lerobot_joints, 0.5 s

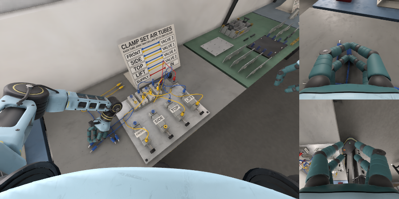R joints 103 75 -98 66 -83 101 -43, 444 -546 286, -8 12 -99, -83 -56 0, 25, tips 19 -20 131, 19 21 131, -19 20 131, -19 -21 131. L joints 70 34 -123 86 -86 100 109, 264 301 27, -67 51 -55, 61 79 0, 0, tips 19 7 129, 19 -4 128, -19 -7 129, -19 6 129. Torso joints 809. Base. Head 2 57. Camera 123 -1 656, 54 2 -84, 3 -100 0
{"right_j1.pos": 103.0, "right_j2.pos": 75.3, "right_j3.pos": -97.8, "right_j4.pos": 66.2, "right_j5.pos": -82.8, "right_j6.pos": 101.3, "right_j7.pos": -42.7, "right_grip.pos": 22, "right_thumb_x.pos": 18.6, "right_thumb_y.pos": -20.3, "right_thumb_z.pos": 131.2, "right_index_x.pos": 18.6, "right_index_y.pos": 20.8, "right_index_z.pos": 131.2, "right_middle_x.pos": -18.6, "right_middle_y.pos": 20.4, "right_middle_z.pos": 131.1, "right_ring_x.pos": -18.6, "right_ring_y.pos": -20.7, "right_ring_z.pos": 131.1, "left_j1.pos": 70.2, "left_j2.pos": 34.4, "left_j3.pos": -122.6, "left_j4.pos": 86.0, "left_j5.pos": -86.3, "left_j6.pos": 99.7, "left_j7.pos": 108.9, "left_grip.pos": 0, "left_thumb_x.pos": 18.6, "left_thumb_y.pos": 7.2, "left_thumb_z.pos": 129.1, "left_index_x.pos": 18.6, "left_index_y.pos": -4.0, "left_index_z.pos": 127.9, "left_middle_x.pos": -18.6, "left_middle_y.pos": -7.3, "left_middle_z.pos": 129.3, "left_ring_x.pos": -18.6, "left_ring_y.pos": 6.4, "left_ring_z.pos": 129.0, "t1.pos": 809.4, "forward.pos": 0.0, "left.pos": 0.0, "turn_left.pos": 0.0, "pan.pos": 1.5, "tilt.pos": 57.4}

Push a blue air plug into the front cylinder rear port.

{"right_j1.pos": 103.0, "right_j2.pos": 75.3, "right_j3.pos": -97.7, "right_j4.pos": 66.3, "right_j5.pos": -82.9, "right_j6.pos": 101.4, "right_j7.pos": -42.6, "right_grip.pos": 22, "right_thumb_x.pos": 18.6, "right_thumb_y.pos": -20.3, "right_thumb_z.pos": 131.1, "right_index_x.pos": 18.6, "right_index_y.pos": 20.8, "right_index_z.pos": 131.2, "right_middle_x.pos": -18.6, "right_middle_y.pos": 20.4, "right_middle_z.pos": 131.0, "right_ring_x.pos": -18.6, "right_ring_y.pos": -20.4, "right_ring_z.pos": 131.1, "left_j1.pos": 70.0, "left_j2.pos": 34.4, "left_j3.pos": -122.7, "left_j4.pos": 85.8, "left_j5.pos": -86.4, "left_j6.pos": 99.5, "left_j7.pos": 108.9, "left_grip.pos": 0, "left_thumb_x.pos": 18.6, "left_thumb_y.pos": 0.8, "left_thumb_z.pos": 126.9, "left_index_x.pos": 18.6, "left_index_y.pos": 4.4, "left_index_z.pos": 124.8, "left_middle_x.pos": -18.6, "left_middle_y.pos": 3.5, "left_middle_z.pos": 124.8, "left_ring_x.pos": -18.6, "left_ring_y.pos": -4.3, "left_ring_z.pos": 124.6, "t1.pos": 809.2, "forward.pos": 0.1, "left.pos": 0.2, "turn_left.pos": 0.0, "pan.pos": 1.6, "tilt.pos": 57.4}
